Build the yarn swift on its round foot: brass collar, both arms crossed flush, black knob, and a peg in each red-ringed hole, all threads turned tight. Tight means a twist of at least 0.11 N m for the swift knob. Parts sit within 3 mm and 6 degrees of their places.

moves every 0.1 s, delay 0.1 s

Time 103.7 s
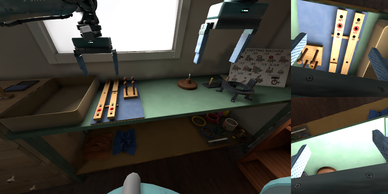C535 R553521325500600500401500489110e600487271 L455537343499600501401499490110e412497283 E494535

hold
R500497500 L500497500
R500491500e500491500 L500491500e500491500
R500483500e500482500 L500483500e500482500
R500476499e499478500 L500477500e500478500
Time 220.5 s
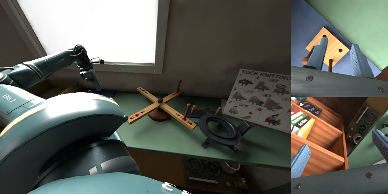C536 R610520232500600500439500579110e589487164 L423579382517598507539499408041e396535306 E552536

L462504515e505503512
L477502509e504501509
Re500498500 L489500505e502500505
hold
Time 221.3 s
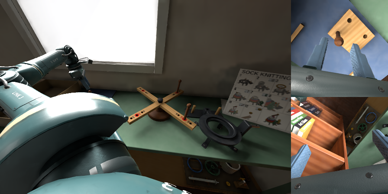C536 R610520232500600500439500579110e589487164 L405581389516598507539500408041e398536310 E552536

L501511500
L501518500
L500523500
L500520500
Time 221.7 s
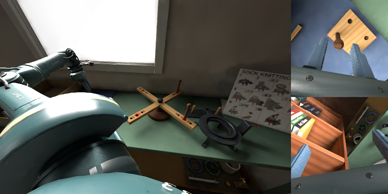C536 R610520232500600500439500579110e589487164 L405587389516598507539500408041e398537310 E552536

L500514499
L500507499
L500502500
hold
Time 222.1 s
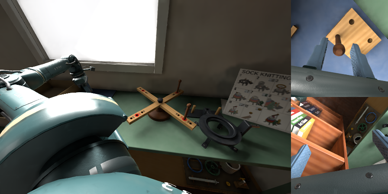C536 R610520232500600500439500579110e589487164 L405592389516598507538500408041e398538310 E552536

L501500500500500500460
hold
L500500500
hold
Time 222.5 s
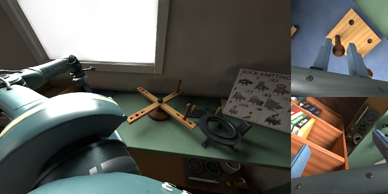C536 R610520232500600500439500579110e589487164 L406592389516598507538500408024e398538310 E552536

hold
hold
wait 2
L500482500
L501466501e501496501
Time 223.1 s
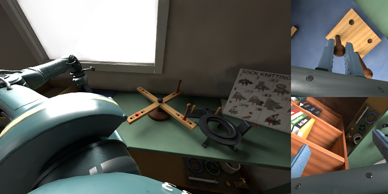C536 R610520232500600500439500579110e589487164 L405592389516598507539500408019e398538310 E552536

L508474501e502496504
L518490503500501500500e502499503
L532496506500502501500
L545494508500503500500
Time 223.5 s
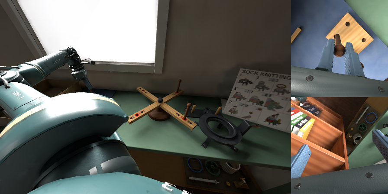C536 R610520232500600500439500579110e589487164 L411582390516598507538500407019e399536312 E552536

L553493509500504500500
L555491509500504500500
L556489509500503500500e515503523
L556488509500503499500e519505528
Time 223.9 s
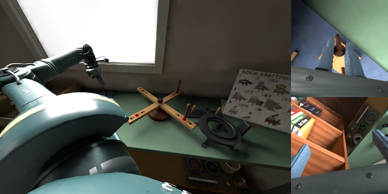C536 R610521232500600500439500579110e589487164 L434579394516599506533501405019e404536321 E552536

L556488510500503499500e522505529
L556488510500504500500
L556488510500504500500
L556489510500503500500
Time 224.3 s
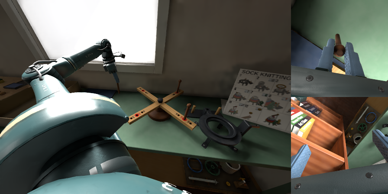C536 R610520232500600500439500579110e589487164 L456574397516599505528500404019e412537330 E552536

L556491510500503500500
L556493509500503500500
L554495509500503499500
L550498509
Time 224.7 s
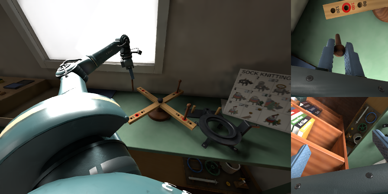C536 R610520232500600500439500579110e589487164 L481570401516599504524500403019e428540343 E552536

L537500507501501500500
L523501504
L510501502
hold
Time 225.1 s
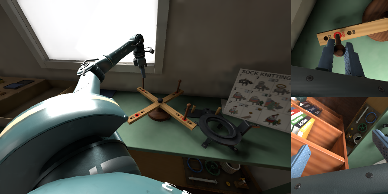C536 R610520232500600500439500579110e588487164 L497569404517599504522500402019e441542349 E552536

hold
hold
L497502499
L495503498
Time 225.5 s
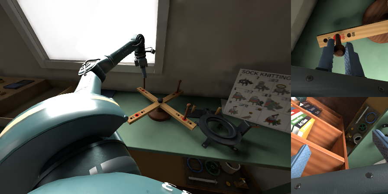C536 R610520232500600500439500579110e589487164 L498570404517598504522500402019e441542349 E552536

L495503498
L496504498
L497504499
L499504500
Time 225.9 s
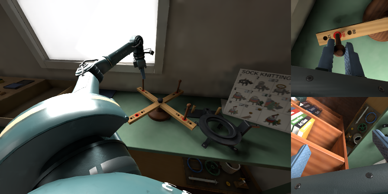C536 R610520232500600500439500579110e589487164 L496571404517598504522501402019e439542348 E552536

L500506500499500499500
L499508501498500499500
L498510502498500499500
L499511502498500498500
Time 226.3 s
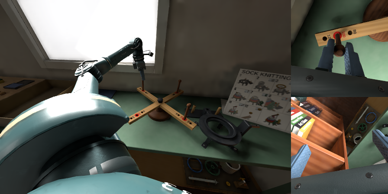C536 R610520232500600500439500579110e589487164 L495575404518598502522498402019e439543348 E552536

L499507501
hold
L500501500
hold
hold
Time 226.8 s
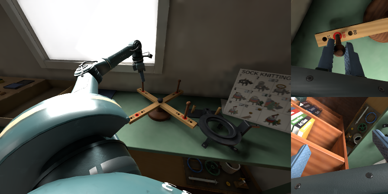C536 R610520232500600500439500579110e589487164 L495576404519598501522497402019e438543348 E552536

hold
L500504501499500500500
L500508501
L500509501499500500500
L499507500
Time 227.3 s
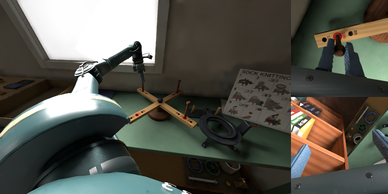C536 R610520232500600500439500579110e589487164 L495578405520598500522495402019e438543348 E552536

hold
L500504500
L501499499501500501500
L502494498503500503500
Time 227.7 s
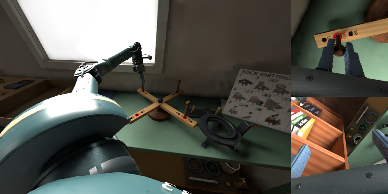C536 R610520232500600500439500579110e589487164 L495578404519598501522496402019e438543348 E552536

L503492497504500503500
L502491497504500502500
L501495498502500501500
hold
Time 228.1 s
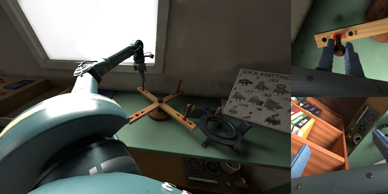C536 R610520232500600500439500579110e589487164 L496575403516599505522502402019e438543348 E552536

hold
L500501501499500500500
L499503501499500499522
L499503501499500499500
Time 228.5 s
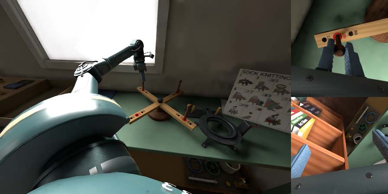C536 R610520232500600500439500579110e589487164 L496576403516599504522501402019e438543348 E552536

hold
hold
hold
hold
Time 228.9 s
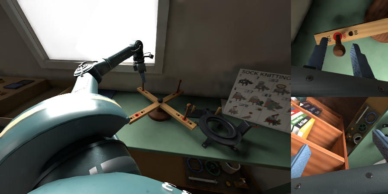C536 R610520232500600500439500579110e589487164 L496576404517599504522500402041e438543348 E552536

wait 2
L500484500e502494502
L499471499
L492478497500501500500
L483494494500503500500
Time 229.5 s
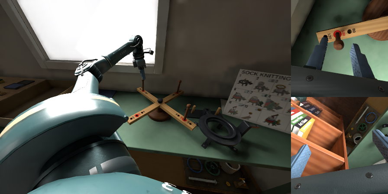C536 R610521232500600500439500579110e589487164 L494569403517599504521500402041e438541348 E552536

L468502489500507500500
L454504484500511500500
L446505481500514500500
L444506480500516500500e458494470
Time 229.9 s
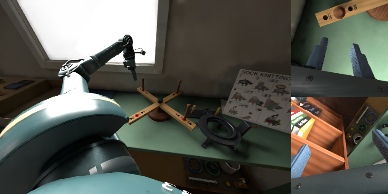C536 R610521232500600500439500579110e589487164 L476570397517598502506501400041e423539339 E552536

L444507479499516500500e463496469
L444507479499516500500
L444507480500517500500
L444509480500517500500
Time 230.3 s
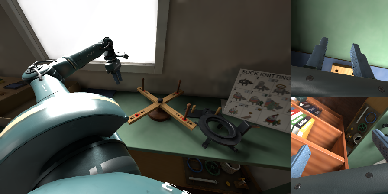C536 R610520232500600500439500579110e589487164 L451573388517598497481501402041e407537325 E552536

L444509480499516500500e479498470
L443509480499516501500e482500471
L443509480500517501500e484500471
L444509481500517500500e487499474
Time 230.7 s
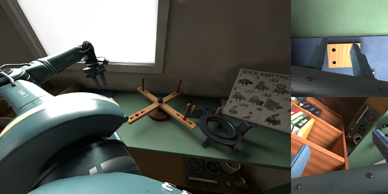C536 R610520232500600500439500579110e589487164 L429577380516598493461500408041e400536314 E552536

L446509481500515500500e490489476
L451508483500513501500
L463506487500509501500
L476504492500506500500
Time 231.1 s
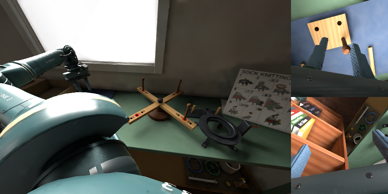C536 R610520232500600500439500579110e589487164 L406580372514598490441500419041e395533302 E552536

L489502497
hold
L500500500
hold
L500501500
L501505500
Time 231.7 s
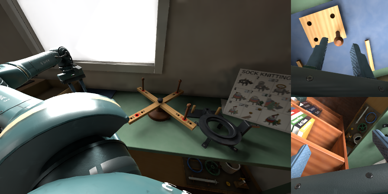C536 R610520232500600500439500579110e589487164 L403581371514598489439500420041e395533302 E552536

L501511500
L500518499
L500522500
L500520500
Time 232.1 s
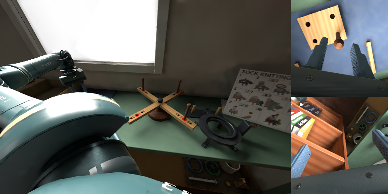C536 R610520232500600500439500579110e589487164 L403587371514598489439500420041e394534301 E552536

L501514500
L501507500
L500502500
hold
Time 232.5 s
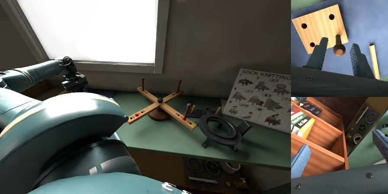C536 R610520232500600500439500579110e589487164 L403592371514598489439500420041e394535301 E552536

L500500500500500500460
hold
hold
hold
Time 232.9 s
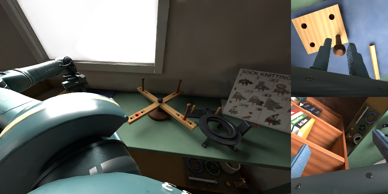C536 R610520232500600500439500579110e589487164 L403592371514598489439500421020e394535301 E552536

hold
hold
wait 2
L500481500e500498499
L501466500e501493500
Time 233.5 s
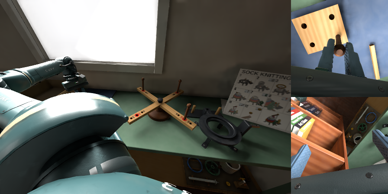C536 R610520232500600500439500579110e589487164 L403591371514598489439500421019e394535301 E552536

L507474497500502500500e500495498
L516490493500506500500
L530496489500510500500
L542495484500513500500
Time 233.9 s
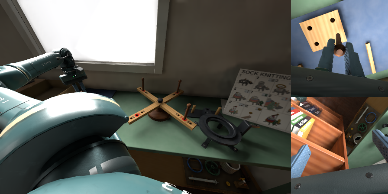C536 R610520232500600500439500579110e589487164 L406582369513599489436500423019e394533300 E552536

L548492481499516500500
L550490481499517500500
L551489481499517499500e503489505
L552488480500517499500
